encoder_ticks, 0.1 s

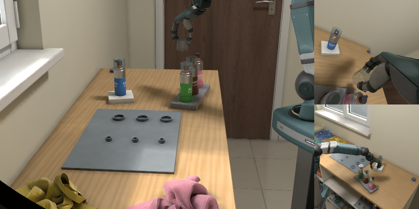R joints 70 8 97 38 0, 263 -511 1026, 1 0 -100, 34 -94 1, 39, tips 15 19 124, 24 73 125, 6 73 125. Torso joints 473. Base. Camera 1145 991 1411, -42 -83 -35, -89 46 -1
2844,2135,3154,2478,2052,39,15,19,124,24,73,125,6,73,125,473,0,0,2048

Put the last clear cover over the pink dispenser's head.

2897,2099,3196,2478,2049,24,16,32,122,23,66,124,6,66,123,473,0,0,2048
